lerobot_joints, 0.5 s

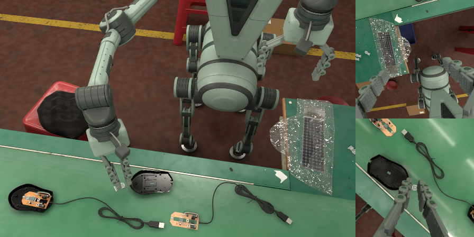R joints 80 27 -55 46 -111 86 -20, 790 -260 53, 28 19 -94, 54 -84 0, 14. L joints 127 29 -105 85 122 -97 54, 545 107 245, 0 0 -100, 0 -100 0, 116. Torso joints 241. Camera 1102 -76 756, -60 -9 -80, -16 99 1
{"right_j1.pos": 80.1, "right_j2.pos": 27.3, "right_j3.pos": -55.2, "right_j4.pos": 46.3, "right_j5.pos": -111.1, "right_j6.pos": 86.2, "right_j7.pos": -19.6, "right_grip.pos": 12, "left_j1.pos": 127.4, "left_j2.pos": 28.9, "left_j3.pos": -105.1, "left_j4.pos": 84.9, "left_j5.pos": 121.8, "left_j6.pos": -97.1, "left_j7.pos": 53.6, "left_grip.pos": 100, "t1.pos": 241.2}

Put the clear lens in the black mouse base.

{"right_j1.pos": 81.6, "right_j2.pos": 24.5, "right_j3.pos": -56.1, "right_j4.pos": 36.5, "right_j5.pos": -110.1, "right_j6.pos": 85.8, "right_j7.pos": -31.0, "right_grip.pos": 12, "left_j1.pos": 127.4, "left_j2.pos": 28.9, "left_j3.pos": -105.1, "left_j4.pos": 84.9, "left_j5.pos": 121.8, "left_j6.pos": -97.1, "left_j7.pos": 53.6, "left_grip.pos": 100, "t1.pos": 241.2}
